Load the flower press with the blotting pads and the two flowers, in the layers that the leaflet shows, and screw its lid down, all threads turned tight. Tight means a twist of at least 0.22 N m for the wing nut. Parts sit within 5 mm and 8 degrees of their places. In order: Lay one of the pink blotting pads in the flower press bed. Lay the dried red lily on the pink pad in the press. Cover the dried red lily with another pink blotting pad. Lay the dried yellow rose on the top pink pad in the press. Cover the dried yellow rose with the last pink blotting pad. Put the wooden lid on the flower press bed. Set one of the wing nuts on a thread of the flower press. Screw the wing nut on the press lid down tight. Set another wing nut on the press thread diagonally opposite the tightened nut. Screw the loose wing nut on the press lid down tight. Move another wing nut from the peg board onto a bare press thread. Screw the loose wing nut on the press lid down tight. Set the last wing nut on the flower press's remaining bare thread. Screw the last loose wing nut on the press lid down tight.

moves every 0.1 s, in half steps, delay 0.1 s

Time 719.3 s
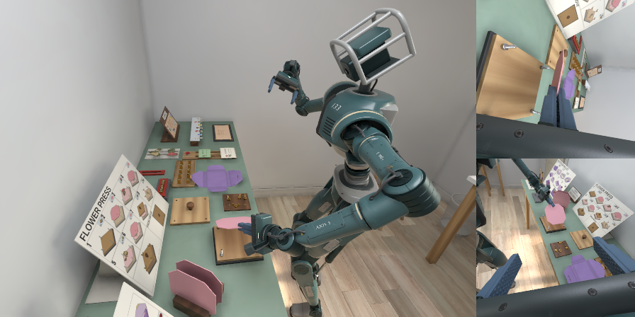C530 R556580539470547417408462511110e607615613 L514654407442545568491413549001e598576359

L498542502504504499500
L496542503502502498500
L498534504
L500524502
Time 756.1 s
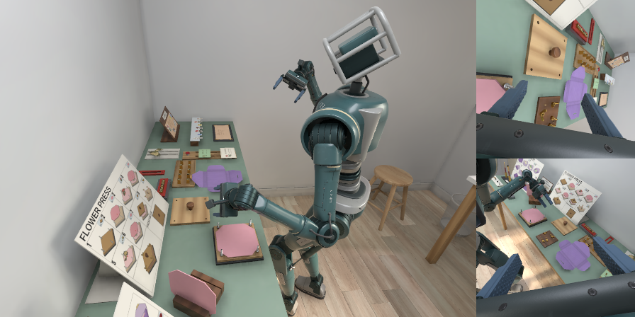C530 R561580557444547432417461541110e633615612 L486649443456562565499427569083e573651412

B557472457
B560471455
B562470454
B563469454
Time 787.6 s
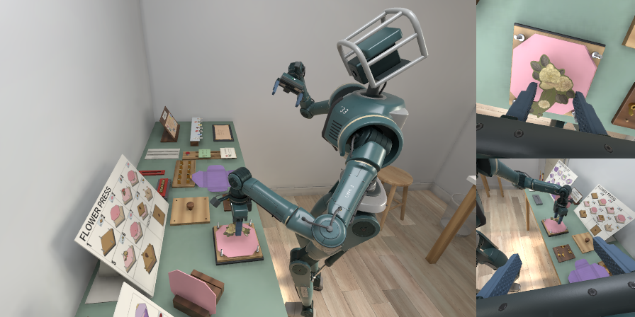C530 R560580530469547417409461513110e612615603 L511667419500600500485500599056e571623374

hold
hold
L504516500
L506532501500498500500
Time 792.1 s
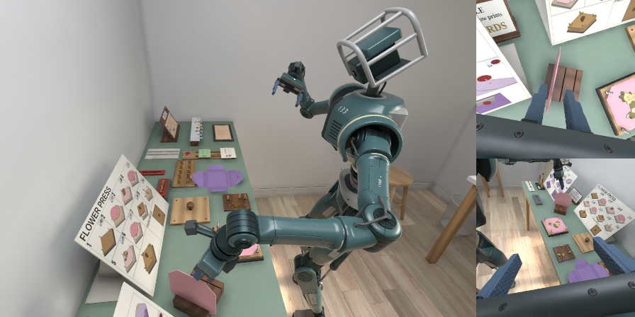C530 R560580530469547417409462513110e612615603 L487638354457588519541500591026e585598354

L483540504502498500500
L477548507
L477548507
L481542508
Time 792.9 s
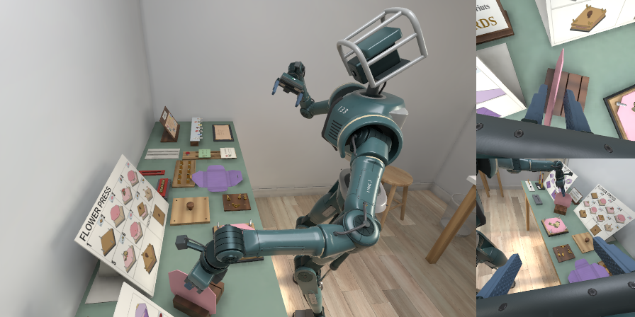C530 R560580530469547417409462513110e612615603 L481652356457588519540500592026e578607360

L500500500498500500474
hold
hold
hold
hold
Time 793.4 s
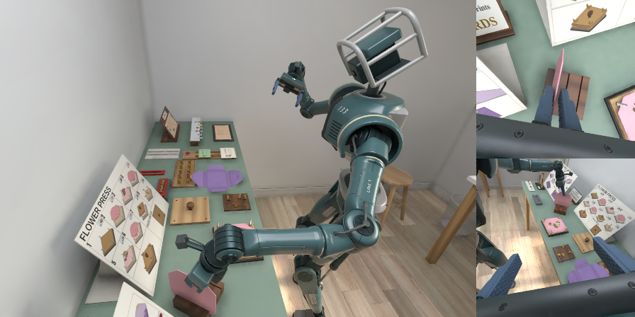C530 R560580530469547417409462513110e612615603 L481652356457588519540501592002e578607360

hold
hold
hold
L500476498
L500450500502500500500
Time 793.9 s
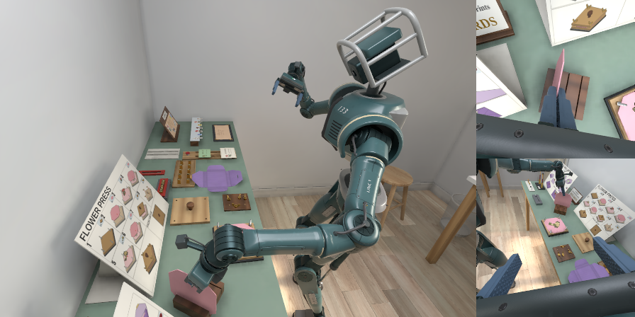C530 R560580530469547417409462513110e612615603 L481652356457588519540500591001e578607360

L505434509506496501500
L513432522512490501500
L524450535520486502500e537478478
L528470546528484503500e544500483
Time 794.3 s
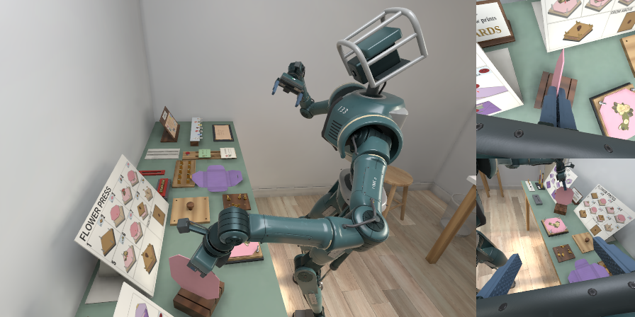C530 R560580530469547417409462513110e612615603 L484637360454586524534492594001e583600356

L532484552532482504500e546520490
L532492552532482502500e545538498
L534498551532482500500
L534502549532482500500
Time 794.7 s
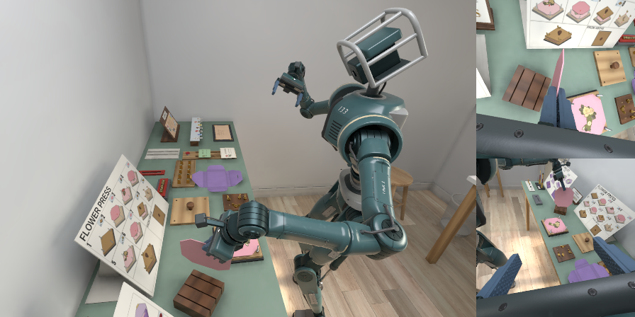C530 R560580530469547417409462513110e612615603 L491635372449578537521470593001e593608355

L534506549530484500500
L534510551531486498500
L532514550533486496500
L532516552533486496500
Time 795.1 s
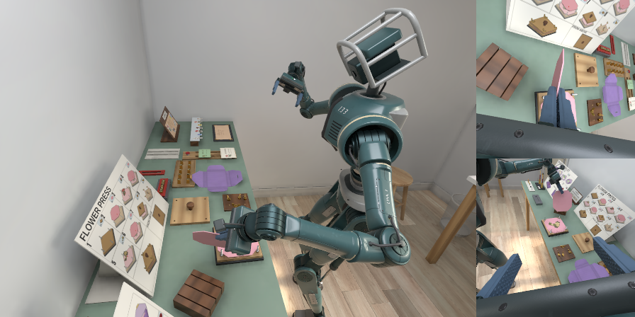C530 R560580530469547417409462513110e611615603 L498636382445569547511451586001e599617358

L534520553533486496500
L534524553535488496500
L534528553535490494500
L532534552533490494500
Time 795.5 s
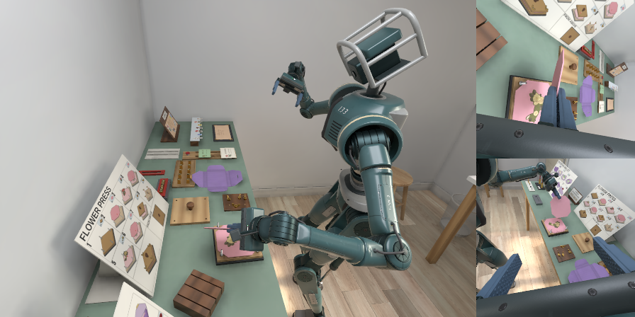C530 R560580530469547417409462513110e611615603 L506641395442556559500427569001e611631366

L530538552531490494500
L528538548527492493500
L522530537521496495500
L515522524515498496500
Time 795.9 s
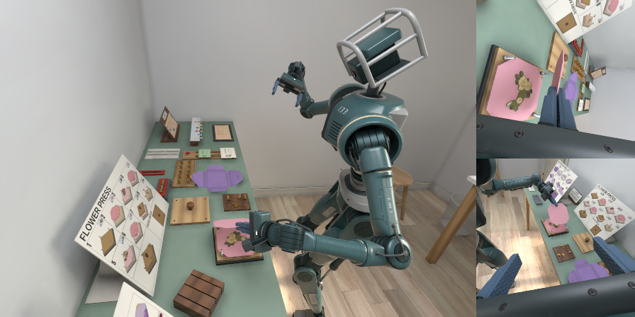C530 R560580530469547417409462513110e611615603 L512649405441546566492415552001e619638374

L507512511508500497500
L501504504
L500500502500500500500
hold
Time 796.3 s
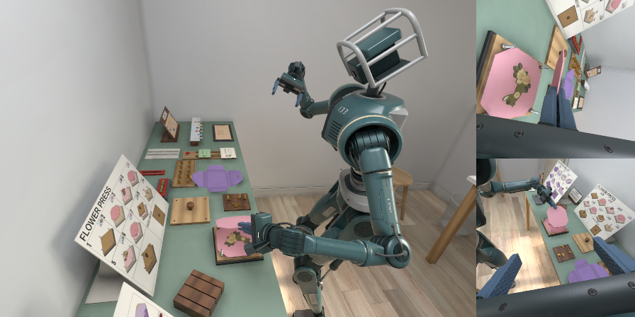C530 R560580530469547417409462513110e612615603 L513650406441544568491413549001e619639375

L500502500
L500516500
L500532502502502500500
L501538504
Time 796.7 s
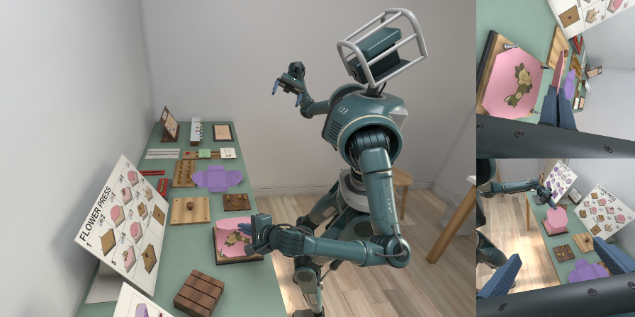C530 R560580530469547417409462513110e612615603 L513654406441544568491413549001e620640376

L501540506502502502500
L500534504
L500522502
L500510502
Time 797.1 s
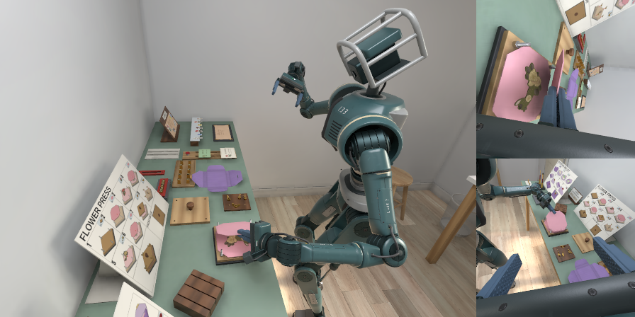C530 R560580530469547417409462513110e612615603 L513661407441542569493412548001e620642379

L500504500500500500540
L500500500500500500540
L500500500500500498540
L500500500500500500540
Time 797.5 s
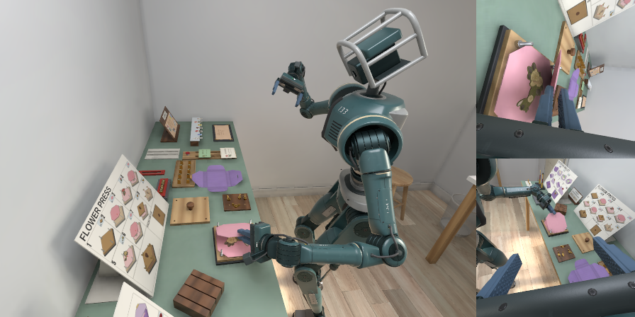C530 R560580530469547417409462513110e612615603 L513661408442543569492412548019e620642379

L500500500500500500540
L500500500500500500540
L500500500500500500540
L500500500500500500534
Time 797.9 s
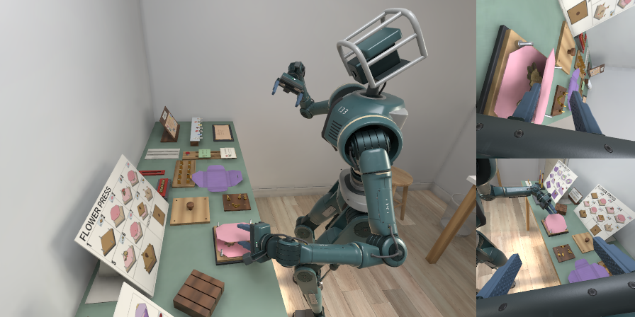C530 R560580530469547417409462513110e612615603 L513661408442543569493412548055e620643379

hold
hold
hold
hold
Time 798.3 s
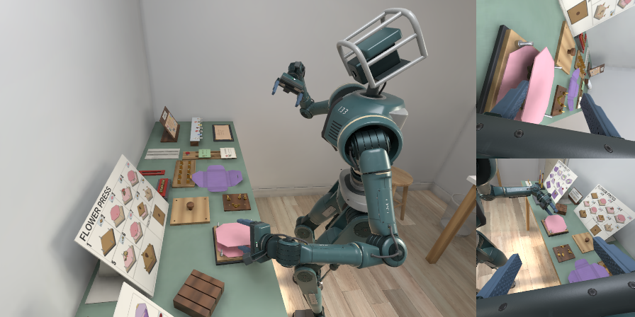C530 R560580530469547417409462513110e612615603 L513661408442543569493412548080e620643379

L500500498498500500500
L500508496494500499500
L501514492490500499500
L501518492488500497500
L503520490486500496500
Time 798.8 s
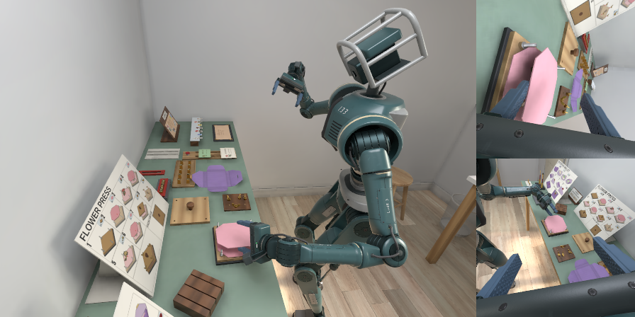C530 R560580530469547417409462513110e612615603 L513664406442547567492415552080e620641378

L503518488488500499500
L504512484488500499500e500496498
L503504478488500499500
L503494476486500498500
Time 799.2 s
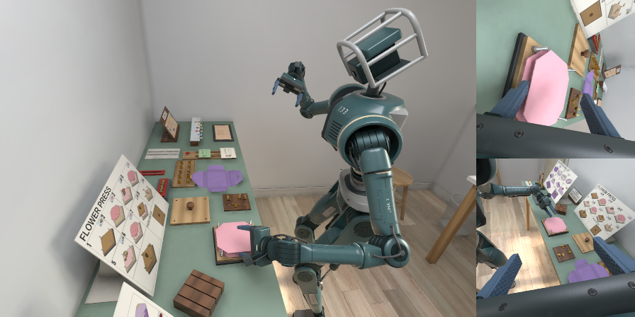C530 R560580530469547417409462513110e612615603 L514667403443554562490421560080e620640376

L505484476486500496500
L502478480488500497500
L501486490
hold
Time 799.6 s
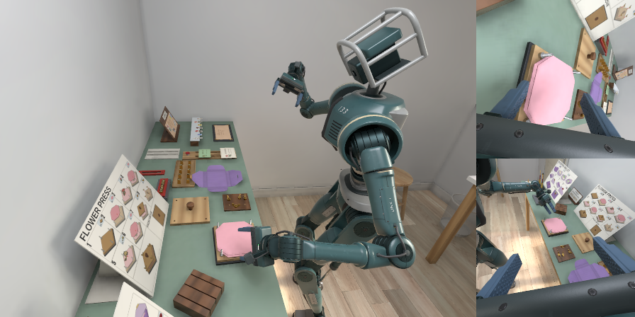C530 R560580530469547417409462513110e612615603 L515664399444561556489427567080e620637372

hold
L500474502498500500500
L497452508494502497500
L495464522485504488500
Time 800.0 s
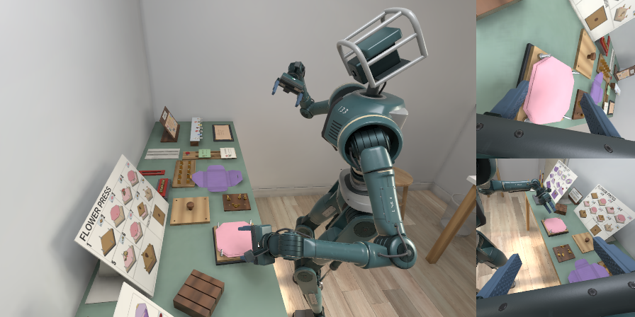C530 R560580530469547417409462513110e612615603 L515659399444561556489428568080e619635370

L492488533476506481500
L491502539472506478500
L491510539470506478500
L493512539470506478500
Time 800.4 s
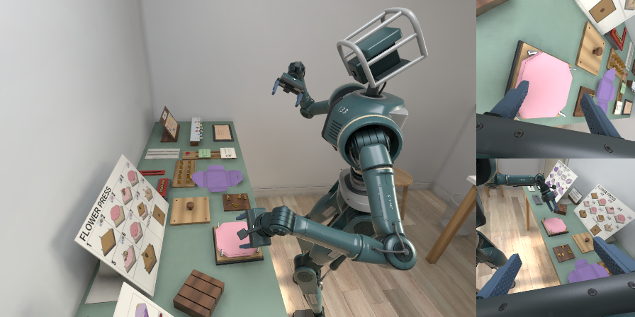C530 R560580530469547417409462513110e612615603 L513657407456578545483443581080e607626363

L493512537470506478500e421470490
L493510537472506478500
L493510537472506478500
L496512536471506476500
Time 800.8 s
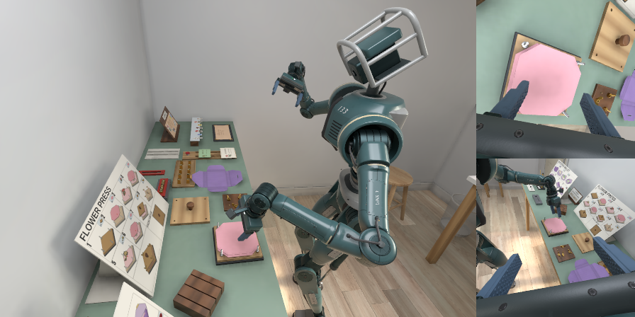C530 R560580530469547417409462513110e612615603 L512660415472592527479466592080e589621363

L495510538471506476500
L495508540472506478500
L495510540472506478500
L493512537474506479500
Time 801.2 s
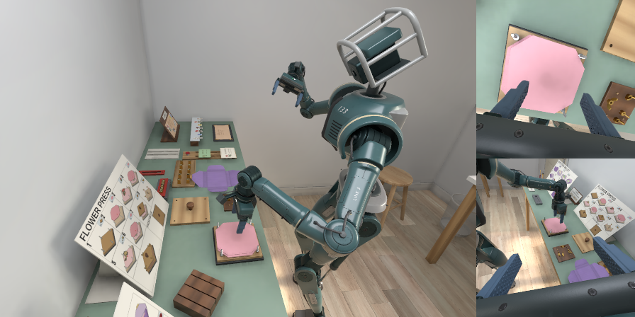C530 R560580530469547417409462513110e612615603 L511663423490599506480492598080e571625375

L494516533476506481500e439498551
L497526524485504488500e461488525
L499532512495502495500e483490506
L500524504e496496500
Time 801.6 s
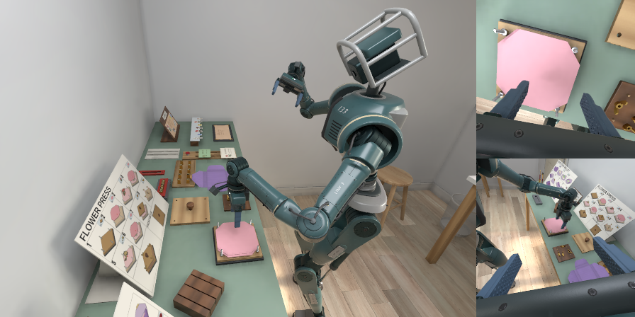C530 R560580530469547417409462513110e612615603 L510667429501600491483509598080e562624382

L500508502e500498498
hold
hold
L502522500
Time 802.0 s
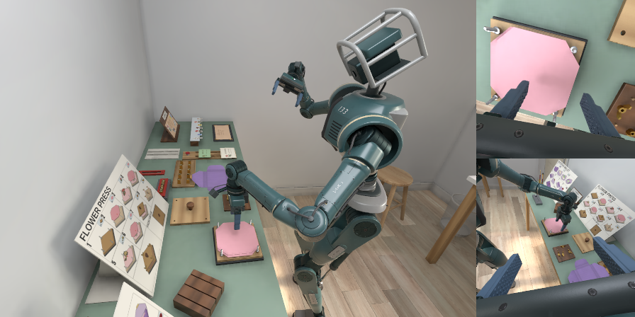C530 R560580530469547417409462513110e612615603 L509669430501600492484509598080e562624382

L504542500500502500500
L505540495
L502526486
L502512484
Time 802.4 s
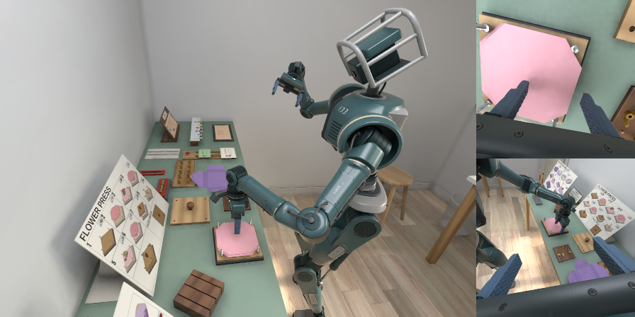C530 R560580530469547417409462513110e612615603 L510676429502600492485509598080e564625381

L502504486
L501500488
L501498490
L499492506
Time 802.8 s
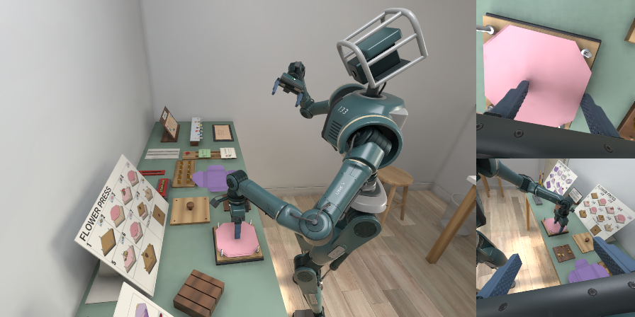C530 R560580530469547417409462513110e612615603 L510677426501600492484508598080e565625380

L497484524
L494474530
L495466524
L498458514
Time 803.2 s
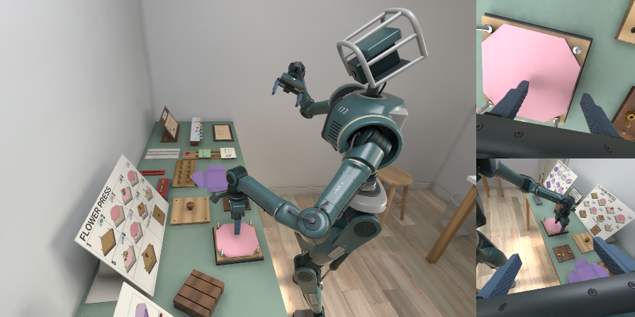C530 R560580530469547417409462513110e612615603 L510673431501600492485509598080e562625383

L499452506e486480498
L500456504e485472492
L500468502e485470490
L500484502e491482493
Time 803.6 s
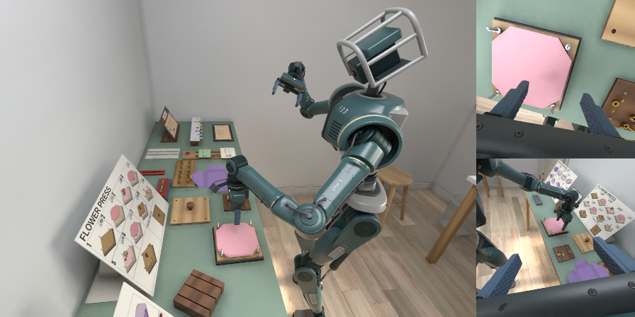C530 R560580530469547417409462513110e612615603 L510664432501600491485509598080e559619381

hold
hold
hold
L483502508503506506475
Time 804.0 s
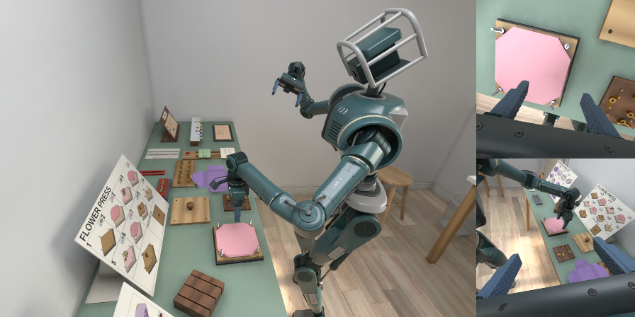C530 R560580530469547417409462513110e611615603 L510662432501600491485509598080e559619381

L465506520506512513500
L450510530508518517500
L441512537509522521500
L434512540509524525500
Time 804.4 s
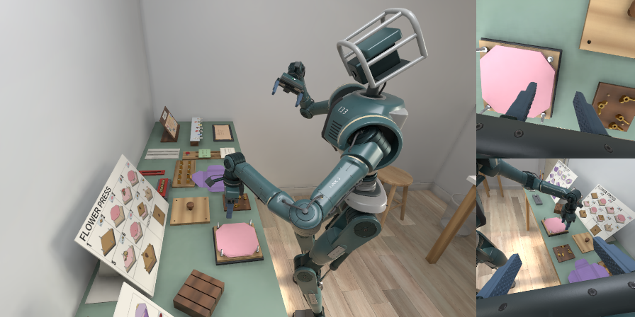C530 R560580530469547417409462513110e611615603 L499664438488599498497501600055e557620384

L432510540509524525500
L432510542507526525500
L434512540507524527500
L434510540506524529500
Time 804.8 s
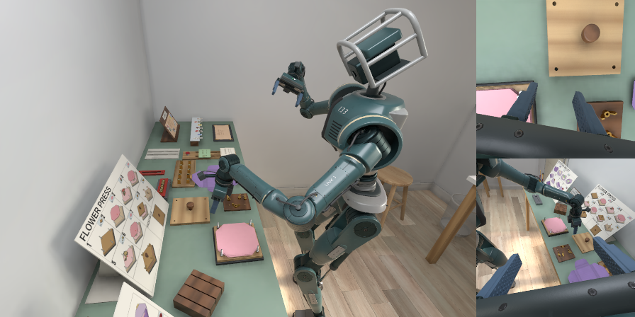C530 R560580530469547417409462513110e611615603 L487666446473596506513497599055e554621388

L434508540504524529500
L439508539503522527500
L445508535503518525500
L456506527503514521500
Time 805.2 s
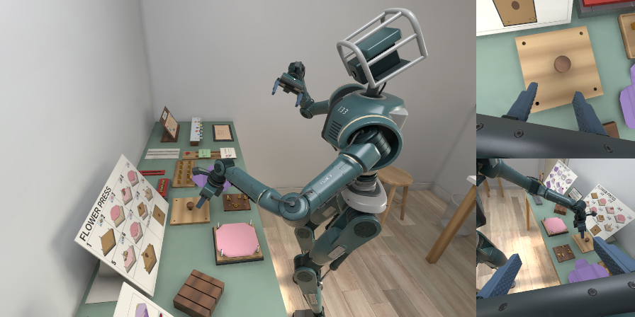C530 R560580530469547417409462513110e611615603 L473668455456588516530499595055e552622394

L470504516502510514500
L485502508
L496500503500502502500
hold
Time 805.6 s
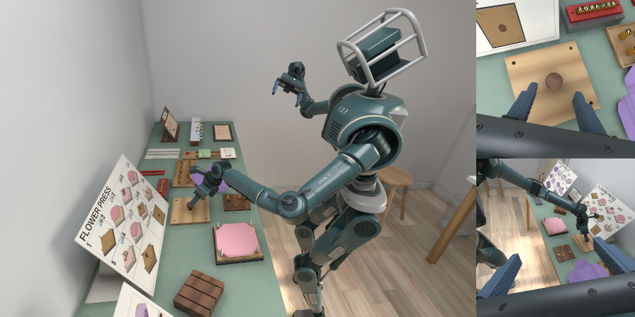C530 R560580530469547417409462513110e611615603 L467669458449584520536500593055e551623397

hold
L490516501
L480532501
L475540505
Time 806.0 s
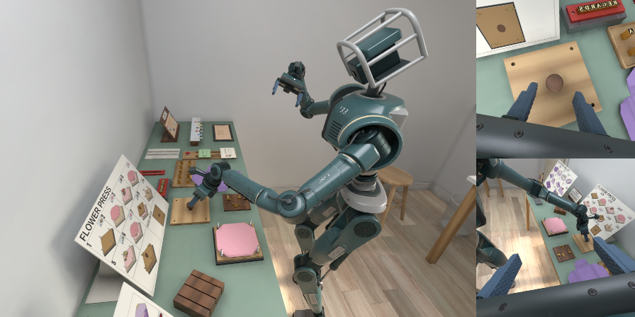C530 R560580530469547417409462513110e612615603 L465672459449584520537500593055e551624399

L475540507
L479536507500502500500
L485528506
L492516503
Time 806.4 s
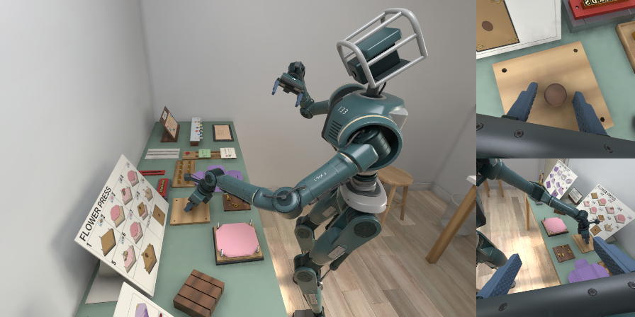C530 R560580530469547417409462513110e611615603 L460680460450584520537500593055e549625406

L498504502
hold
L500500500500500500460
L500500500500500500460
L500500500500500500460
hold
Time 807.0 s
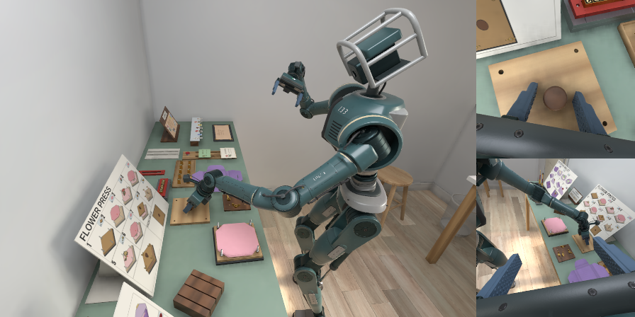C530 R560580530469547417409462513110e611615603 L460681461449584520537500593055e549625406

hold
hold
L500500500500500500460
L500500500500500500464
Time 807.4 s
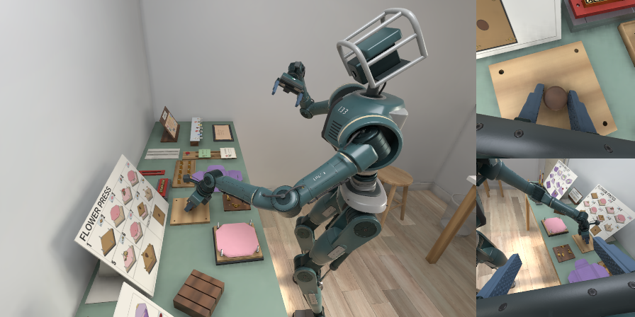C530 R560580530469547417409462513110e611615603 L460681460449584520537500593032e549625406

hold
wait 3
L500474500
L502448498
L509428491502498500500
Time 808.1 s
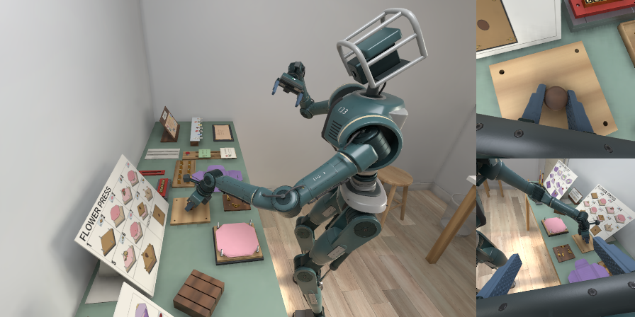C530 R559580530469547417409462513110e611615603 L460677460450584520537500593031e548624404

L525426481
L545436461502498500500
L564454443
L571468432500498500500
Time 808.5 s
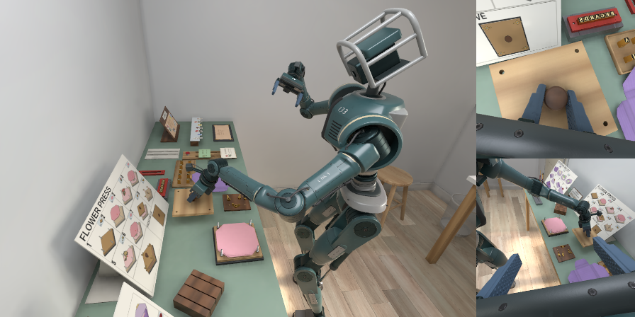C530 R560580530469547417409462513110e611615603 L468663454449584520536499593031e553620390

L571480428500496500500
L572488426
L570494424
L568498424
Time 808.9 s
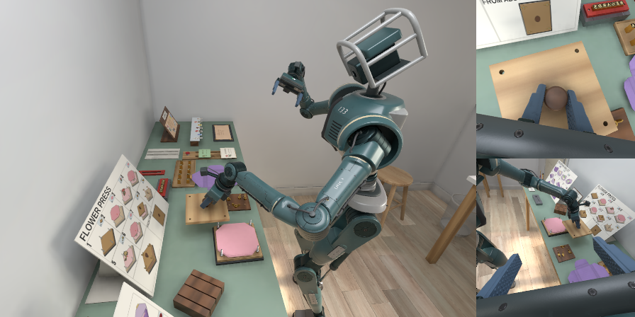C530 R560580530469547417409462513110e611615603 L483659438449584519534499594031e566615371

L570502424
L570504422
L568506422
L563508429498502502500
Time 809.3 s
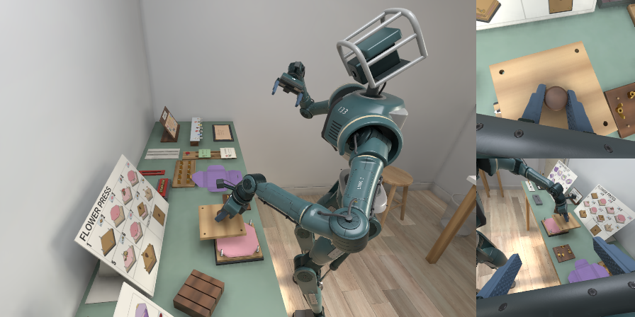C530 R560580530469547417409462513110e611615603 L499660421449584520534499594031e581599356

L556508437
L544508451
L531506466
L516504482
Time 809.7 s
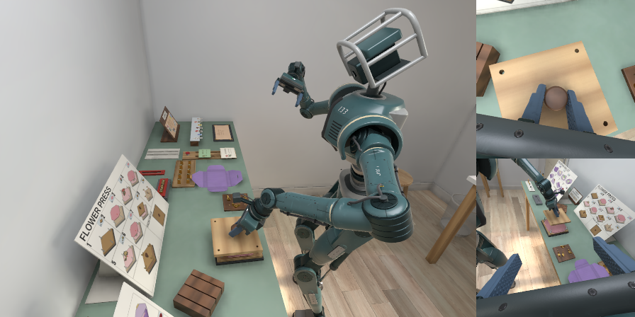C530 R560580530469547417409462513110e611615603 L510662408449584519535500594031e588582351

hold
hold
hold
hold
L500498500
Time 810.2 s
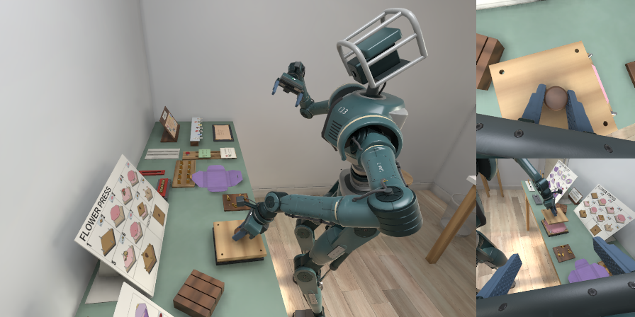C530 R560580530469547417409462513110e611615603 L511663407449584519535500594031e589582351

L499500512
L498502530
L496504544
L498508550
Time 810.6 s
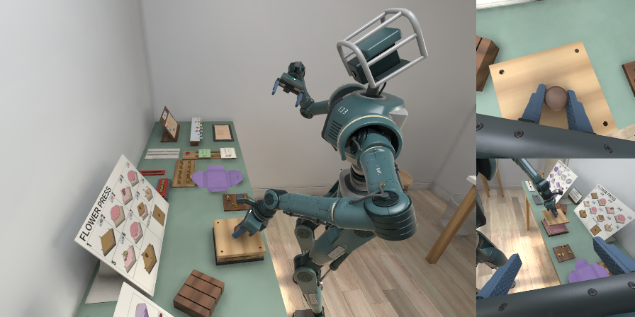C530 R560580530469547417409462513110e611615603 L511663412449584519534500594031e587588352

L499512540
L500516518
L500518504
L500518500
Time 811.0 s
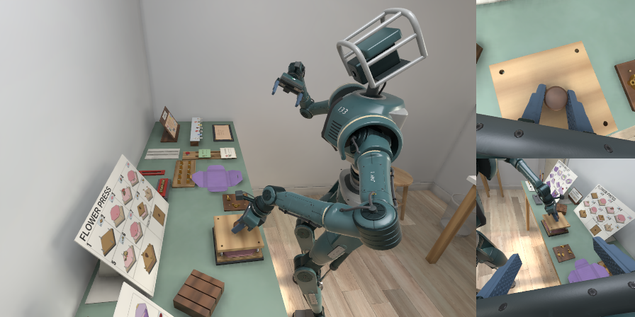C530 R560580530469547417409462513110e611615603 L511667418449584519535500594031e585595354

L500512500
hold
hold
hold
L502508500
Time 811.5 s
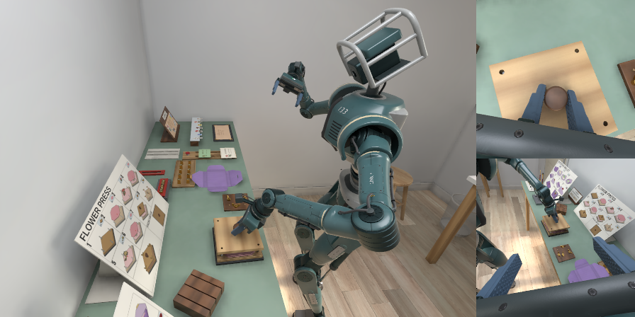C530 R560580530469547417409462513110e611615603 L510668418449584519535500594031e585596354

L502518500
L500520500
L500516500
hold
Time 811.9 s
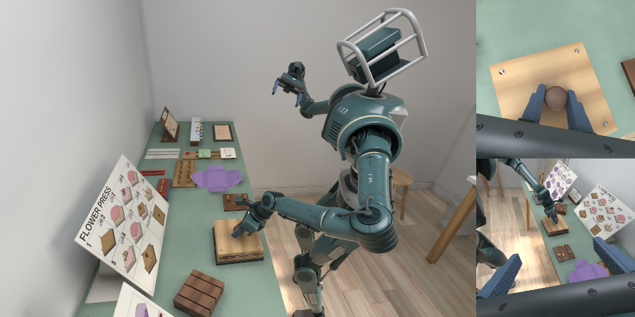C530 R560580530469547417409462513110e611615603 L511672418449584519535500594031e585599354

hold
hold
hold
L500500500500500500519
hold
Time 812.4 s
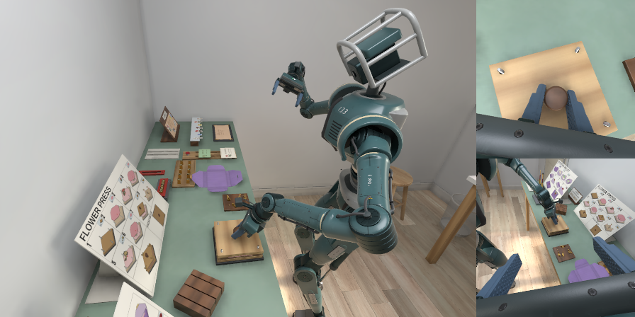C530 R560580530469547417409462513110e611615603 L511673418449584519535500594032e585599354

hold
hold
L502496498
L506478497
